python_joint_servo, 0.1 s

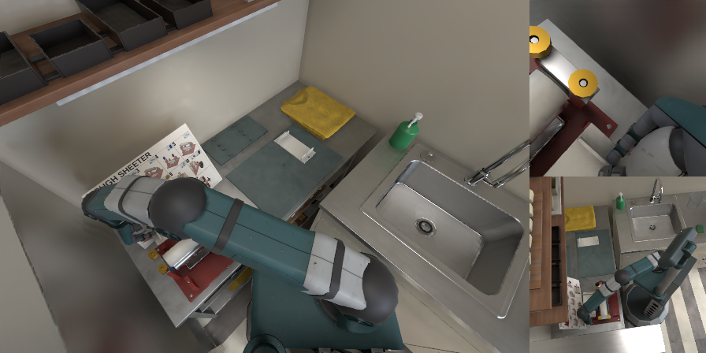R joints -72 64 64 52 -61, 264 556 153, 41 -45 -80, -55 58 -61, 0, tips 16 37 124, 16 56 125, 7 45 63. Torso joints 830. Base. Camera 7 173 917, 53 1 -85, 1 -100 0
arm.servo_j([-1.256, 1.118, 1.122, 0.909, -1.067])
arm.gripper.move(0.000)
arm.move_thumb(0.016, 0.037, 0.124)
arm.move_index(0.016, 0.056, 0.125)
arm.move_middle(0.007, 0.045, 0.063)
torso.move(0.830)
base.move(0.000, 0.000, 0.000)

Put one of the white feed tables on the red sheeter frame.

arm.servo_j([-1.271, 1.140, 1.117, 0.896, -1.076])
arm.move_thumb(0.016, 0.050, 0.119)
arm.move_index(0.018, 0.045, 0.120)
arm.move_middle(0.007, 0.045, 0.062)
